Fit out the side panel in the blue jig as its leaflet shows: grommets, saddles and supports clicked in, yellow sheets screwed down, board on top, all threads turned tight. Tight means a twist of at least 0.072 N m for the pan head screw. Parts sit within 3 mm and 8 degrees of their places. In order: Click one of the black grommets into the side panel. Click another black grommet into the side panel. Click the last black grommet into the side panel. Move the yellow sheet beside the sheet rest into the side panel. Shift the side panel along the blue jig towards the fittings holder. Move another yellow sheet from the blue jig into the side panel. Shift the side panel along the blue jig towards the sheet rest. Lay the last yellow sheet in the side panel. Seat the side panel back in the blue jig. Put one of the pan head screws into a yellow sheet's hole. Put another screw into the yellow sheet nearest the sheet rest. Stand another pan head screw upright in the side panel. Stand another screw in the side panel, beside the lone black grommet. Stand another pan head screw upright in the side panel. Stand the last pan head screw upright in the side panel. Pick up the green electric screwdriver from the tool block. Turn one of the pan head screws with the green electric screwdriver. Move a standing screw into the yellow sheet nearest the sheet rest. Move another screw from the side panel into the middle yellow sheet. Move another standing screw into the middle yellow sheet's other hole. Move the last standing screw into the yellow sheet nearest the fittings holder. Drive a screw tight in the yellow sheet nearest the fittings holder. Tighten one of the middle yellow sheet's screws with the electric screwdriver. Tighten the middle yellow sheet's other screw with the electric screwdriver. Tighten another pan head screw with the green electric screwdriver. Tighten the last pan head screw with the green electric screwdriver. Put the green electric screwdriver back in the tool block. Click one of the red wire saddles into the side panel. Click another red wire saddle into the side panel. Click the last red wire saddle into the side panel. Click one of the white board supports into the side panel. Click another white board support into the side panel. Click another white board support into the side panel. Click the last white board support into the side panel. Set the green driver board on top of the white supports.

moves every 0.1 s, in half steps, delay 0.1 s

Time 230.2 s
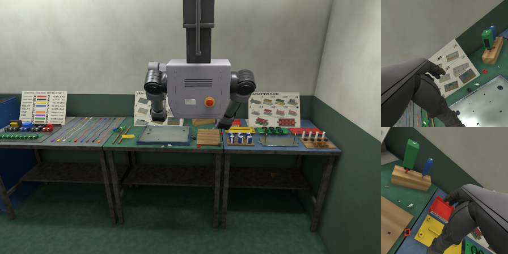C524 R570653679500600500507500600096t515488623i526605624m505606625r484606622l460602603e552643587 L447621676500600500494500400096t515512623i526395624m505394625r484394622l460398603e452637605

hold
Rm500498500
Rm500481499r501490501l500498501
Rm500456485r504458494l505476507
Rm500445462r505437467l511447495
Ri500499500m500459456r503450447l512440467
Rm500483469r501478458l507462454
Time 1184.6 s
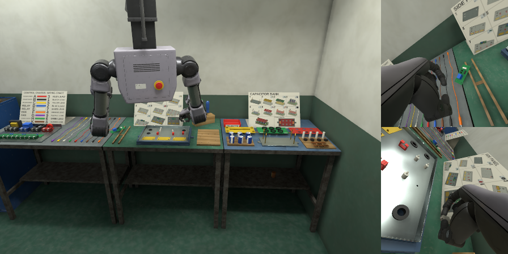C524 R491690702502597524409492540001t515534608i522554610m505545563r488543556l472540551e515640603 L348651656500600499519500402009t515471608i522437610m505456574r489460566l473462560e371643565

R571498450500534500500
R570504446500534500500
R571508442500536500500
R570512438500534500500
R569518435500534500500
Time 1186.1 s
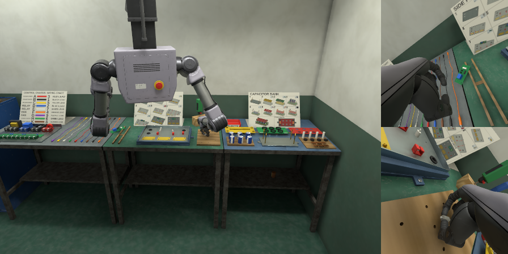C524 R530704666517597518453492588002t515533608i522554610m505545562r488543556l472541550e539633561 L348651656499600499519500402009t515471608i522437610m505456574r489460566l473462560e371643565

hold
Rt501502499i500498498
Rt500500501i500499500m500500499r500500499l500500499
Rt500499500i500501500
R500502500
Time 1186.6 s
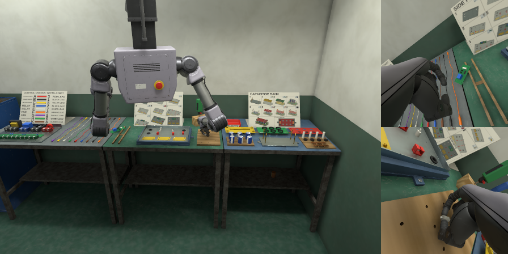C524 R530704666517597518453492588002t515533608i522555610m505545563r488543556l472541551e539633561 L348651656499600499519500402009t515471608i522437610m505456574r489460566l473462560e371643565

Rt500499500i500501500
Rt500498500i500502500
Rt500494500i500506500m500500501r500500501l500500501
Rt500490501i501513500m500499505r500498505l500499504
Rt501489502i501513500m500499506r500499505
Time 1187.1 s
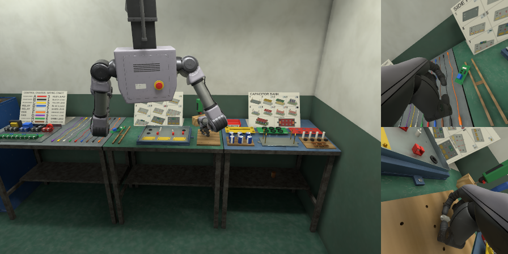C524 R530704666517597518453492588008t515529608i522559609m505545563r488543556l472540551e539633561 L348651656499600499519500402009t515471608i522437610m505456574r489460566l473462560e371643565

Rt501491501i501508500m500500506r500499505l500499504
R501494498i500501500m500500506r500499505l500499504
R501478496i500497500m500499505r500499505l500499504
R501468498498500501500t500501500m500499504l500499503
R501472502495498503500t500505500l500499502
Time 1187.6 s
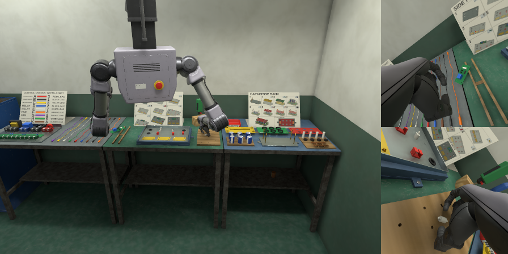C524 R530701666517597518453492588021t516519609i523567609m505544573r489541565l473539558e541632560 L348651656499600499519500402009t515471608i522437610m505456574r489460566l473462560e371643565

R501480504492490506500t500506500
R503486505485480511500t500505500
R506490508478476513500
R508490510476474514500
R506494510476474514500
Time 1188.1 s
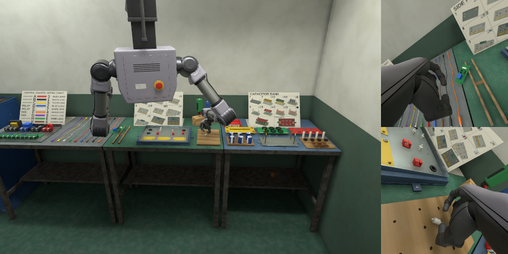C524 R530697667507600506441499581014t516526609i523566609m505543574r489541566l473538559e552626567 L348651656499600499519500402009t515471608i522437610m505456574r489460566l473462560e371643565

R506496510475472516500
R505496512473472516500
R507496512476474514500
R505498512476474514500
R504500509476474514500
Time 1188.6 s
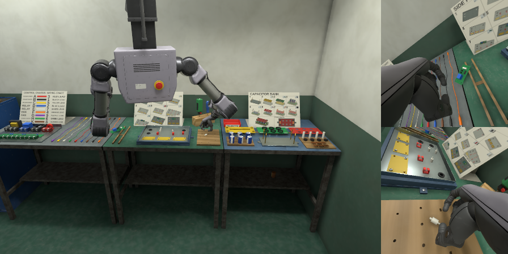C524 R532696668495599484422506562014t516526609i523566609m505543574r489541566l473538559e557623584 L348651656499600499519500402009t515471608i522437610m505456574r489460566l473462560e371643565

R503500511475474516500
R504500509476474514500
R502500507481480509500
R499500504490490506500
hold
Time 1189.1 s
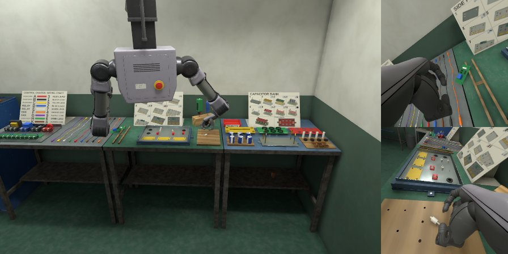C524 R532696670489592463410506543014t516526609i523566609m505543574r489541566l473538559e547626604 L348651656499600500519500402009t515471608i522437610m505456574r489460566l473462560e371643565

hold
R502500501499500498500
hold
R500500500
R501500498500508500500t500501500i500498500
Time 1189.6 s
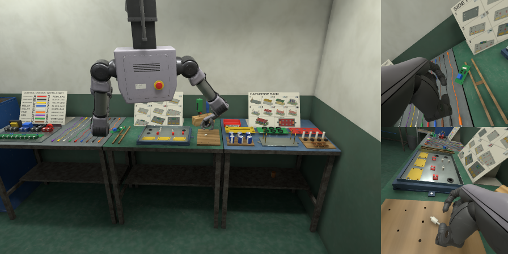C524 R532696670489592462410507542014t516526609i523566609m505543574r489541566l473538559e546626606 L348651656499600499519500402009t515471608i522437610m505456574r489460566l473462560e371643565

R505496497500520500500t500499500i500499500
R508492494500530500500t500503499i500496499m500500499r500500499l500500499
R508492494502532501500t500501500i500499501m500500501r500499501l500500501
R507492496502534501500t500502499i500498499m500500501r500499500l500499500
R507492496500534500500t500505498i499495498m500500498r500500498l500500498
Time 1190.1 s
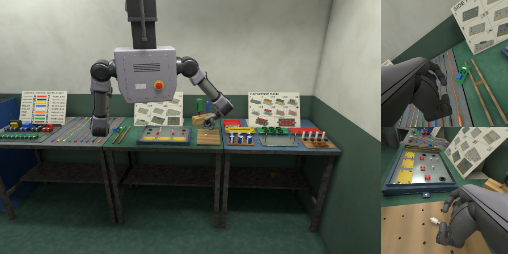C524 R534694669481592466421507561011t516528608i522564609m505543574r489540566l473538559e553624598 L348651656499600499519500402009t515471608i522437610m505456574r489460566l473462560e371643565

R508492494500532500500t500501500i500501500m500500499r500501500l500500499
R506494493500532500500t500499501m500500501r500500501l500500501
R505502495502528501500m500500501
R503516497502518501500
R501520498500508500500
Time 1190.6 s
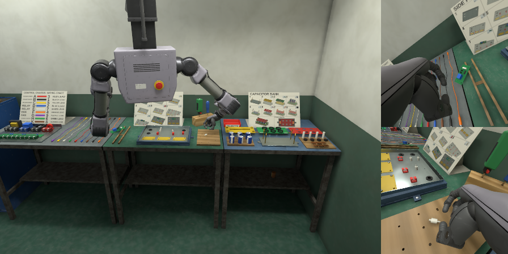C524 R535693668473592472442507581011t516528608i522564609m505543574r489540566l473537560e561618588 L348651656499600499519500402009t515471608i522437610m505456574r489460566l473462560e371643565

R498512499
hold
R502500501
hold
R492508498500502500500
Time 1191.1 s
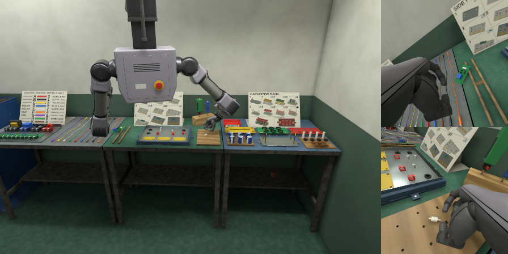C524 R535696668472592473443507582011t516528608i522564609m505544574r489540566l473537560e560620587 L348651656499600499519500402009t515471608i522437610m505456574r489460566l473462560e371643565

R481520495
R475532491499502502500
R483536495
R494530498
R498524499
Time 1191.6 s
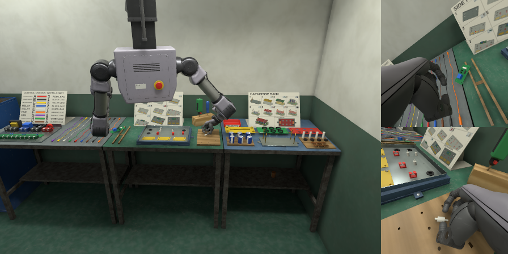C524 R531703667471592473445507583011t516528608i522564609m505544574r489540566l473537560e555624587 L348651656499600499519500402009t515471608i522437610m505456574r489460566l473462560e371643565

R499516498
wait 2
Rt499500501
Rt500505500i500497500
Rt500506500i500496500
Rt500505500i500496500
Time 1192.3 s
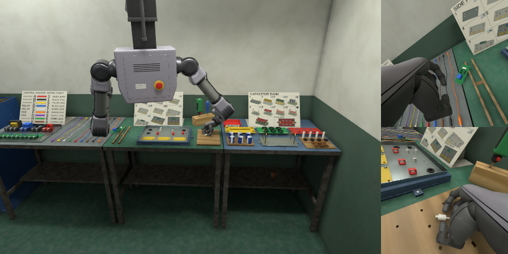C524 R531705667471592473445507583011t516528608i522564609m505544574r489540566l473537560e553626587 L348651656499600499519500402009t515471608i522437610m505456574r489460566l473462560e371643565

Ri499496501
Ri500496501
Ri500495500
R501504498t499503501i499495500
Ri499495500
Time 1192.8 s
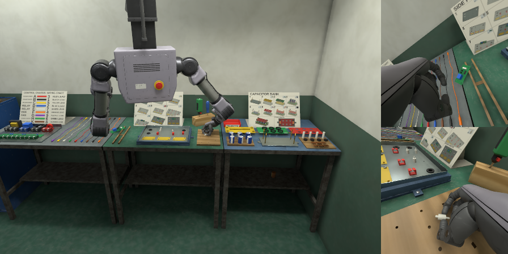C524 R530705667471592473445507583003t516533608i522558610m505544574r489540566l473537560e553626587 L348651656499600500519500402009t515471608i522437610m505456574r489460566l473462560e371643565

Rt499500500i500499499
Rt500503498i500497497m500500498r500500498l500501498
Rt500505497i500495496m500500497r500500497l500500497
Rt500504499m500500497r500500497
Rt500505499i500495498m500500497r500500497l500500498
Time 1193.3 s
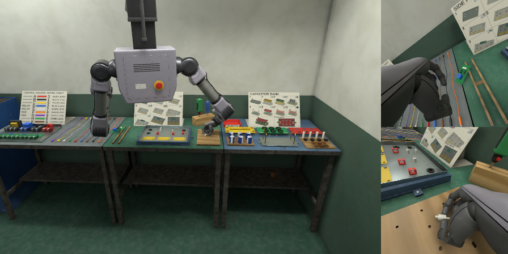C524 R530705667471592473445507583001t516534607i522556609m505544572r489540564l473538558e553626587 L348651656499600499519500402009t515471608i522437610m505456574r489460566l473462560e371643565

Rm500500497r500500497l500500498
hold
Rm500500497r500500497l500500498
hold
R500498500t500508498i499493497m500500497r500501497l500501498
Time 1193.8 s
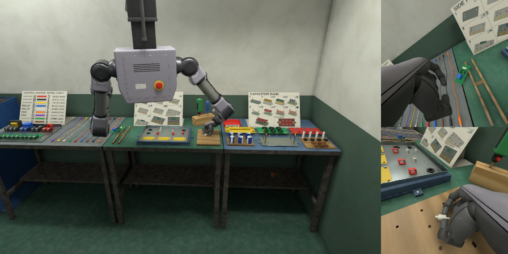C524 R530705667471592473445507583001t516534607i522555609m505544568r489540560l473537555e553626587 L348651656499600499519500402009t515471608i522437610m505456574r489460566l473462560e371643565

R500490500t500509497i499492496m500500497l500501498
R502474501t501508497l500501498
R502460501t502505498i500495498m500501498r500501499l500501498
R502464501t502504499i500496499
R500480500r500502499l500501499
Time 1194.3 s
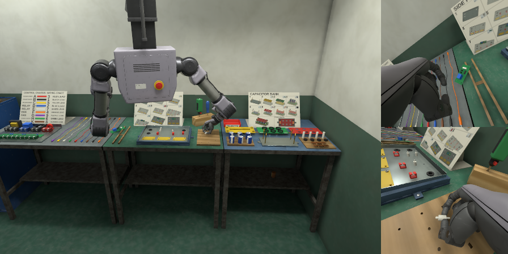C524 R531700667471592473445507583000t515535608i522555609m505544564r488541557l473539552e556623586 L348651656499600499519500402009t515471608i522437610m505456574r489460566l473462560e371643565

R498496499t501504498i500496498
hold
hold
R475488508514496495500
R448476515528490489500
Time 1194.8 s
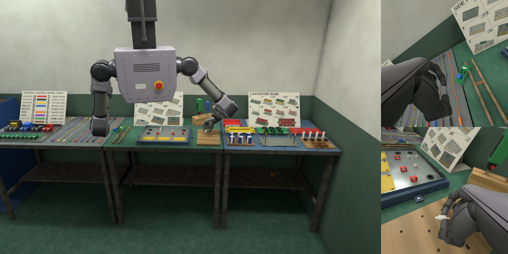C524 R531697667471592473445507583001t515534608i522555610m505545563r488543556l472540551e558622586 L348651656499600499519500402009t515471608i522437610m505456574r489460566l473462560e371643565

R440476515532486488500
R440480517534486488500
R440484517534486488500
R440488517532486488500
R440488517532488488500
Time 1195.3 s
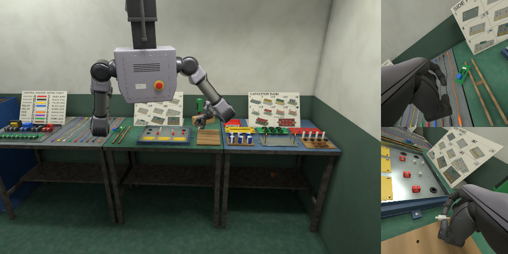C524 R516692672483599498435490575001t515534608i522555610m505545563r488543556l472540551e551628578 L348651656499600499519500402009t515471608i522437610m505456574r489460566l473462560e371643565

R440490517532488488500
R442492516532486488500
R442494518532486490500
R442496518532486490500
R442496518532488488500
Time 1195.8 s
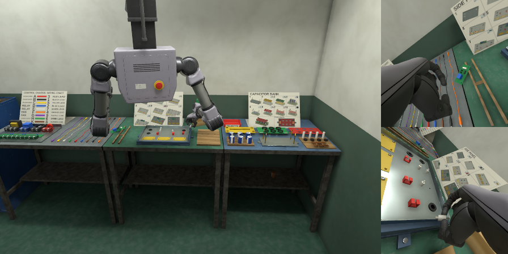C524 R500689678493596527424477561001t515534608i522555610m505545563r488543556l472540551e534638573 L348651656499600499519500402009t515471608i522437610m505456574r489460566l473462560e371643565

R442498516532488488500t502505498i500495497
R442500516532488488500
R444502518532486488500t502506498
R444504518532486488500t502505498i500496498
R444506518532486490500t502506497i500495497
